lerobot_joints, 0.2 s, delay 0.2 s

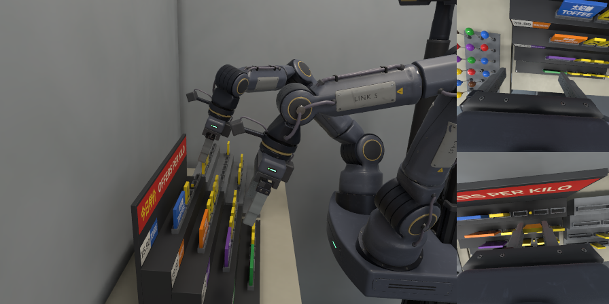R joints -17 48 40 63 -58 83 55, 562 43 271, 34 -1 -94, -1 -100 1, 35. L joints 19 -3 12 102 -18 59 -5, 424 333 274, 34 0 -94, 0 -100 0, 107. Torso joints 474. Base. Camera 421 1008 620, 7 -94 -33, -100 -8 2
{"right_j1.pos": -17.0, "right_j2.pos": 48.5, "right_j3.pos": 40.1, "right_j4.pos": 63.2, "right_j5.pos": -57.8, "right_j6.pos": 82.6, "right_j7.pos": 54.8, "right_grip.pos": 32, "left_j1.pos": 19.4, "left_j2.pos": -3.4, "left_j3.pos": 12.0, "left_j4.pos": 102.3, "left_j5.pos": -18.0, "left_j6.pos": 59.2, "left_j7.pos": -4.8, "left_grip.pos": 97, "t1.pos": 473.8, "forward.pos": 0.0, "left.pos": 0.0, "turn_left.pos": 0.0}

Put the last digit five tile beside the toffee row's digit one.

{"right_j1.pos": -21.1, "right_j2.pos": 57.5, "right_j3.pos": 37.8, "right_j4.pos": 53.9, "right_j5.pos": -60.4, "right_j6.pos": 81.1, "right_j7.pos": 53.7, "right_grip.pos": 25, "left_j1.pos": 19.4, "left_j2.pos": -3.5, "left_j3.pos": 12.0, "left_j4.pos": 102.3, "left_j5.pos": -17.9, "left_j6.pos": 59.3, "left_j7.pos": -4.9, "left_grip.pos": 97, "t1.pos": 473.1, "forward.pos": -0.1, "left.pos": -0.1, "turn_left.pos": 0.0}
